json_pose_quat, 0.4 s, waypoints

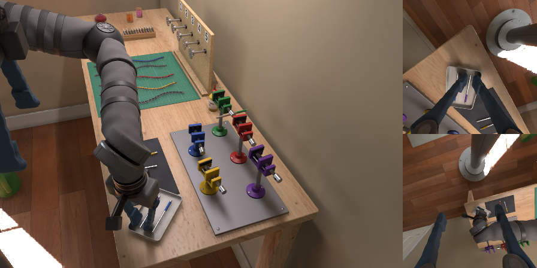R 327 -94 364, 0 0 -100, -14 99 0, 124. L 471 -28 20, 5 9 -99, -89 46 0, 13. Camera 540 -472 677, 10 74 -66, 99 -10 4
{"right": {"position": [0.327, -0.094, 0.364], "rotation": [0.000, 0.069, -0.998, -0.001], "gripper": 0.124}, "left": {"position": [0.471, -0.028, 0.020], "rotation": [0.046, -0.520, 0.853, 0.027], "gripper": 0.013}}

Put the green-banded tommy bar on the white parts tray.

{"left": {"position": [0.471, -0.027, 0.027]}}
